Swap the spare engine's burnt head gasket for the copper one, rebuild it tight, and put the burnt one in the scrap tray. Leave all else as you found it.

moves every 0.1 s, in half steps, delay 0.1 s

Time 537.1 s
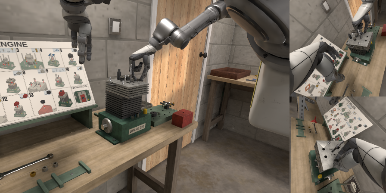C517 R498539451501600500400501508001t517539634i517565635m507547576r489544568e600455481 L455515400500600500519500402066t512490634i526408635m507408635r489456571e459432292

R499498499501608501500t501510497i501490497m500500497r500501497
R499498499501600501500t501510497m500500497r500501497e416500472
R501498499503564500500
Rt501511497i501492498m500500497r500501497
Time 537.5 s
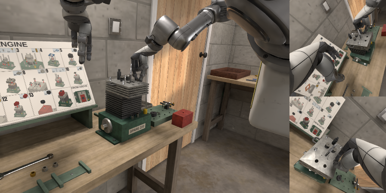C517 R498539451499600499433501574001t517539634i517564635m507547572r489545563e588459479 L455515400500600500519500402066t512490634i526408635m507408635r489456571e459432292

Rt501511496m500500497
hold
R500498500500508500500t501512496m500501498r500501499
R500498500500544500500
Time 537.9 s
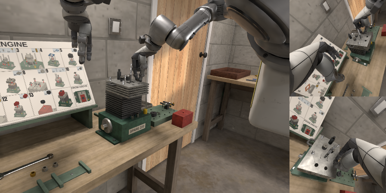C517 R498539451500600500441500581001t517539634i517564635m507547569r489546561e584458477 L455515400500600500519500402066t512490634i526408635m507408635r489456571e459432292

R501498501500582500500t501511497e427500464
R500498500501600499500
R500498500501598499500t501509497i501495498
R501498499501560499500t500504499i500499500
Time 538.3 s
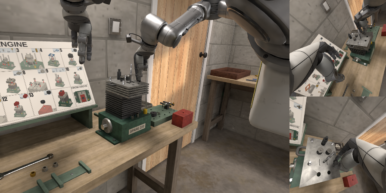C517 R497539451499600499485501599002t516538634i517563635m507548567r489546560e573458472 L455515400500600500519500402066t512490634i526408635m507408635r489456571e459432292

R503498500501510499500t500501500i500501500e485498490
R504498502501456499500t500499500i500501500
R504500502500418500500i500501500
R504500502500400500500t500499499i500501500e581498545
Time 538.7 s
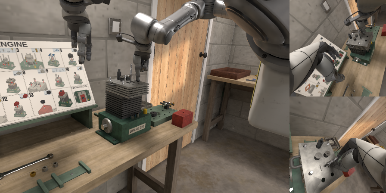C517 R497538451500600500498500600003t516537635i517565635m507548567r489546560e570458470 L455515400500600500519500402066t512490634i526408635m507408635r489456571e459432292

R506498500500394500500t500498499i500502500
R506498500499394501500
R506500500499394501500e592510536
R504498502497394503500t500499500m500499505r500498504
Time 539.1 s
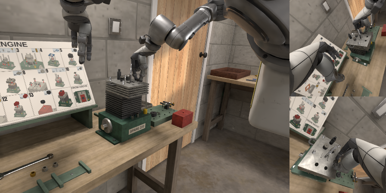C517 R497539451501600500431501572006t516535634i517566635m507548567r489546560e587459478 L455515400500600500519500402066t512490634i526408635m507408635r489456571e459432292

R503498500497396503500t500499501i499501500m500499504r500499506e563488514
R503498500497404503500t500499501m500499508r500499507
R503500497497412503500r500499506e502442482
R501498499497434503500t500502500i500498500m499500508r500499505
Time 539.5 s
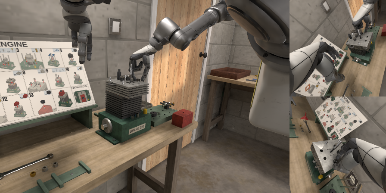C517 R498539451501600501400501506007t516534634i517568635m507547573r489545566e599455481 L455514400500600500519500402066t512490634i526408635m507408635r489456571e459432292

R501496501t501505500i500497501
R501496501499496501500t501505500
R503498500500500500500t501505500i501495500
R503498500500498500500t500501500i500497500
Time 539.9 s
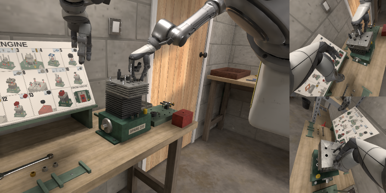C517 R497539451500600500403500478003t516536635i517566636m506547580r489544571e598447478 L455515400500600500519500402066t512490634i526408635m507408635r489456571e459432292

R501498499500502500500t500504499i501493498m500500499
R504502496500524500500t501509497i502489496m500500497r500500497e509538516
R506502497500562497500t501512496i502487495m500500496e518574530
R504500502500592500500t501512496r500500497
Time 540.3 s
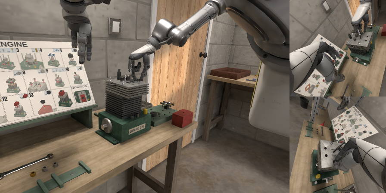C517 R497539451500600500401500483002t516537635i517564636m506547579r489544570e599449479 L455515400500600500519500402066t512490634i526408635m507408635r489456571e459432292

R503498500500606503500t501511496m500500497r500500497e467548506
R501498499501606501500t501510497m500500497r500500497
R500498497501606501500t501510497m500500497r500500497e416504475
R501498499503606500500t501510497m500500497r500501497
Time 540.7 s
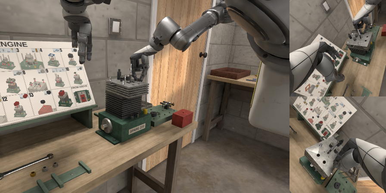C517 R498539451500600499414501551000t517539634i517564635m507547575r489544566e594460481 L455515400500600500519500402066t512490634i526408635m507408635r489456571e459432292

R501498499501606499500t501511497m500500497r500501497e404494459
R501498499501606499500t501511497i502489497m500500497r500501497e400492449
R501498499503606497500t501511497i502490497m500500497r500501498e407486445
R501498499503584497500t501507498i501495498m500500499
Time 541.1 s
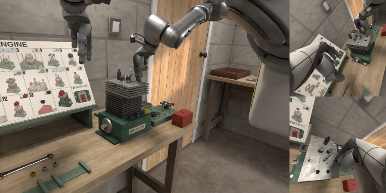C517 R497539451499600499474501597001t516538634i517562635m507548571r489545562e576459473 L455515400500600500519500402066t512490634i526408635m507408635r489456571e459432292

Rt500501500i499500500m500500502r500500501
R503498500501490499500t500500499i499500500m500500502r500499502
R504498502501440499500t500499500i500501500
R504498502500408500500e567496539
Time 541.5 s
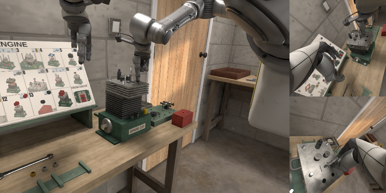C517 R497539451500600500506500600003t516536635i517564636m507548572r489545562e568458469 L455515400500600500519500402066t512490634i526408635m507408635r489456571e459432292

R504498499500396500500t500499500i500501500
R504498499499394501500t499497500i499503500e591506544
R503500500499394501500
R503498500499394501500e590508534
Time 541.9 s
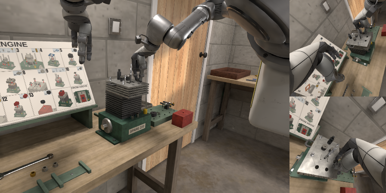C517 R497539451501600500439500580006t516535635i517566636m507548572r489545563e583457477 L455515400500600500519500402066t512490634i526408635m507408635r489456571e459432292

R506498500497394503500
R506498500497398503500e556482510
R503500500497406503500t500501500
R501500499497416503500t501503500i500499500m500499508r500499509e487426471
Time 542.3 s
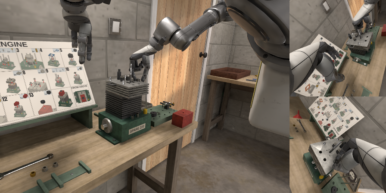C517 R498539451501600501401501516008t516533635i517567635m507548572r489545563e599456481 L455514400500600500519500402066t512490634i526408635m507408635r489456571e459432292

R500498500497450503500t501507500i500500501
R500498500499486501500i500501500
R503498500500500500500t501506500i500500499
R503498500500498500500t501504499i501495499
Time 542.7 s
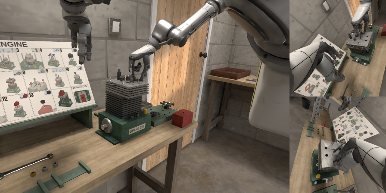C517 R497539451500600500403500477004t516537635i517567636m507547580r489544571e598446477 L455515400500600500519500402066t512490634i526408635m507408635r489456571e459432292

Rt501508497i501490498m500500498r500500497
R500498497500508500500t501509496i502488497m500500496
R503502497499544499500t501510496r500500497e519566529
R504500499500582500500t501512496m500500497r500500497
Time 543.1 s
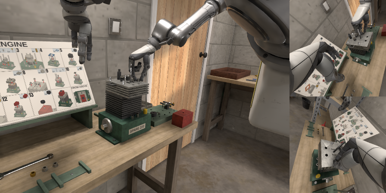C517 R497539451500600500402500479001t516538634i517564635m507547578r489544569e598446477 L455515400500600500519500402066t512490634i526408635m507408635r489456571e459432292

R504498502501602501500t501513496i501489497m500500497r500500497
R501498499501606501500t501512497m500500497r500500497
R500498497501606501500t501511497m500500497r500501497e426512482
R500498497501606501500t501511497i502488496m500500497r500501497
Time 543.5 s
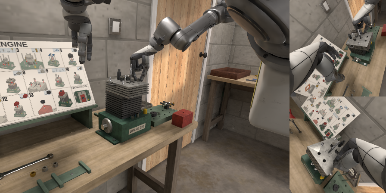C517 R498539451500600499410501543000t517539634i517564636m507547574r489544566e596459481 L455514400500600500519500402066t512490634i526408635m507408635r489456571e459432292

R501498499501606499500e402494461
R501500499501606499500t501512496i502489496m500500497r500501497
R501498499503606497500e402490446
R501498499503600497500t501509497i501492497e411488444
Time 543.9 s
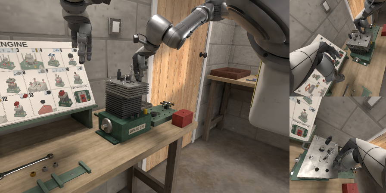C517 R498539451499600499465501594001t516538634i517563635m507547571r489545562e578459475 L455515400500600500519500402066t512490634i526408635m507408635r489456571e459432292

R501498499503564497500t500504499i500497499m500500501r500500501
R503498500501516499500t500500501i500501500r500499502
R503498500501462499500t500499500
R504500502500420500500e550498530
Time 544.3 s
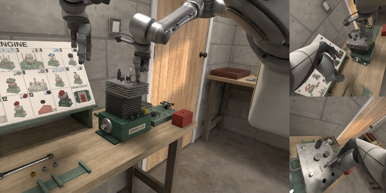C517 R497539451499600500510500600002t516537635i517564635m507547570r489545562e568457468 L455515400500600500519500402066t512490634i526408635m507408635r489456571e459432292

R504500502500400500500t500499499i500501500
R506498500500394500500t500497500i500503500e586506545
R504498499499394501500t499496500i499504500
R503498500499394501500e592508537
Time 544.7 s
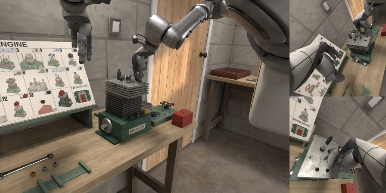C517 R497539451501600500447500585005t516535634i517566635m507547571r489545563e581457475 L455515400500600500519500402066t512490634i526408635m507408635r489456571e459432292

R504500502499394501500i500501500m500499503r500499503
R504498502497394503500m500498504r500499505e567490516
R504500502497402503500t500501500m500499503
R504500499497412503500m500500502
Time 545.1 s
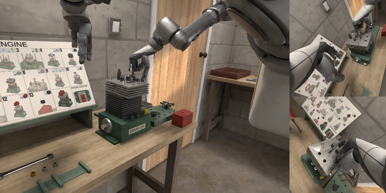C517 R498539451501600501403501524009t515532635i517568635m507546573r489544565e597456481 L455514400500600500519500402066t512490634i526408635m507408635r489456571e459432292

R501498499497430503500i499500500m500501502e482436473
R500498500499462501500
hold
Rm499500502r500500502
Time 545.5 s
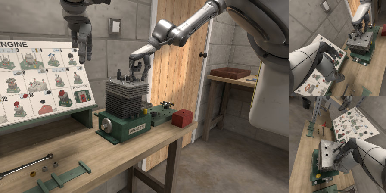C517 R498539451500600500403500475008t516533635i516568635m507546576r489544567e597446477 L455515400500600500519500402066t512490634i526408635m507408635r489456571e459432292

R503498500
R503498500500502500500t500504500i500498500m500501504r500500503
R501498499500506500500t501506500i501496500m500501503
Rt501506500i501495500
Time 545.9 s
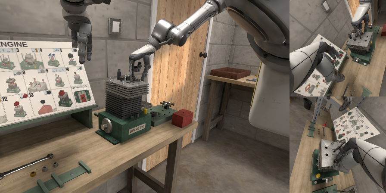C517 R498539451500600500403500476007t516534635i516568635m507546578r489544570e597446477 L455515400500600500519500402066t512490634i526408635m507408635r489456571e459432292

R501498499499500501500t501505500i501495500r500500501
Rt500504499i500498499
R503500497501502501500t501508497i501494498m500500498r500500498
R504502496501520499500t501512495i501490496m500500496r500500497e511538517
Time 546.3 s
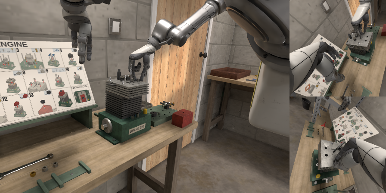C517 R497539451500600500403500477002t516538635i517565636m507547580r489544571e598446477 L455515400500600500519500402066t512490634i526408635m507408635r489456571e459432292

R503502497500558497500t501512496r500500497
R503500500500590500500t501512496i501489496m500500497r500500497
R503498500500604503500t501511497m500500497r500500497
R501498499501606501500t501511497m500500497r500500497
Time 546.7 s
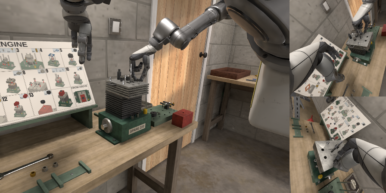C517 R498539451501600500401501514001t517539634i517564635m507547576r489544568e599456481 L455515400500600500519500402066t512490634i526408635m507408635r489456571e459432292

R500498497501606501500t501511497i502489497m500500497r500501497e419508478
R499498499503606500500t501511497m500500497r500501497
R500498500501606499500t501512496m500500497r500501497e399498458
R501498499501606499500t501512496i501491497m500500497r500501497e401492451
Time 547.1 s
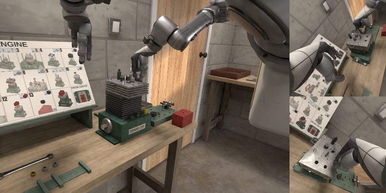C517 R498539451499600499438500579001t516538635i517563635m507548572r489545563e586460478 L455514400500600500519500402066t512490634i526408635m507408635r489456571e459432292

R501498499503606497500t501512496m500500497e405484444
R501498499503588497500t501508498i501495498m500500499
Rt500501500i500499500m500500501r500500501
R503498500501494499500t500499500i501500500m500500502r500499502
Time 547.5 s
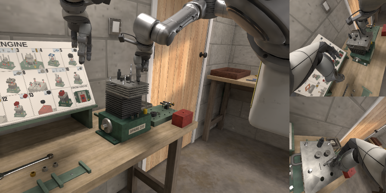C517 R497539451499600499506501600001t516538634i517564635m507548569r489546561e569458469 L455515400500600500519500402066t512490634i526408635m507408635r489456571e459432292

R504500502501444499500i501500500
R504500502500410500500t500499500i500501500e561498536
R504500502500396500500t500499500
R506500500500394500500t499497500i499503500e592504545
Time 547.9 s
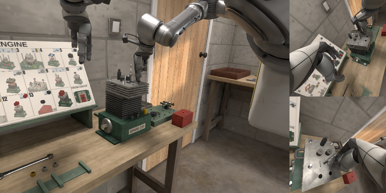C517 R497539451500600500475500597003t516537635i518565635m507548571r489545562e574457472 L455515400500600500519500402066t512490634i526408635m507408635r489456571e459432292

R506500500499394501500t499497500
R506500500499394501500t500497500e590508534
R504500502499394501500
R504500502497398503500t500498500e558486511
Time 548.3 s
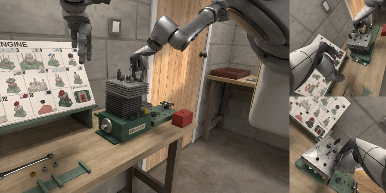C517 R497539451501600501415501552008t516534635i517567635m507548571r489545563e592458480 L455515400500600500519500402066t512490634i526408635m507408635r489456571e459432292

R503500500497406503500t500499500
R503500497496414501500t500502500m500499510r500499508e491428473
R500498500497446503500t501506500i500497500r500499509
R499498501500484503500i499501500
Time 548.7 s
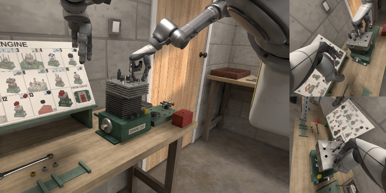C517 R498539450501600500401501485008t516533635i517567635m507547574r489544565e598449479 L455515400500600500519500402066t512490634i526408635m507408635r489456571e459432292

R501498501500498500500t501505500
R504498502500498500500t500504499i500498500m499500500
Rt501507497i501492498m500500497r500500498
R502498496500506500500t501508497i502491498r500500497
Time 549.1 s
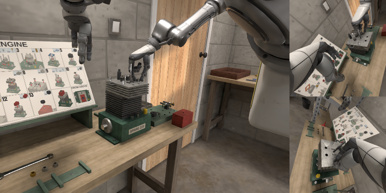C517 R498539451500600500403500477003t516538635i517567635m507547581r489544571e598446477 L455515400500600500519500402066t512490634i526408635m507408635r489456571e459432292

R503500494499540499500t501509497i502490497m500500496r500500497e514554523
R504500496499578499500t501511497m500500497r500500497
R503498500501600501500t501511496i501491497m500500497r500500497
R501500499501606501500t501510497i501490497m500500497r500500497
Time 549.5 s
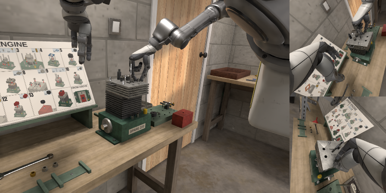C517 R498539451501600500400501504001t517539634i517565635m507547576r489544568e600455481 L455515400500600500519500402066t512490634i526408635m507408635r489456571e459432292

R500498497501606501500t501509497m500500497r500501497e427518484
R500498497501606501500e412500471
R500498497503606500500t501510497m500500497r500501497
R499498499501606499500e398498453
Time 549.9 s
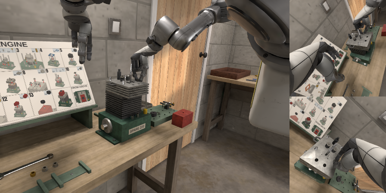C517 R498539451499600499431500572000t517539634i517563635m507547573r489545564e588459479 L455515400500600500519500402066t512490634i526408635m507408635r489456571e459432292

R500498500501606499500t501511497m500500497r500501498e402486446
R501498499503604497500t501509497i501494498
R501498499503568497500t500504499i500498499m500501500e437498460
R500498500503522497500t500501500i500501500m500500502r500499501
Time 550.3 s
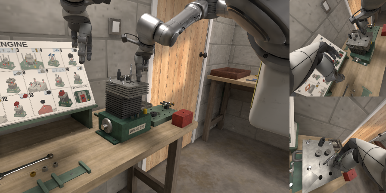C517 R498539451499600499500501600001t516538634i517563634m507547569r489546561e570458470 L455515400500600500519500402066t512490634i526408635m507408635r489456571e459432292

R501498501501466499500t500499500
R504498502500424500500t500499500i500501500
R507500502500402500500e578498545
R506500500500394500500t500499500i500501500
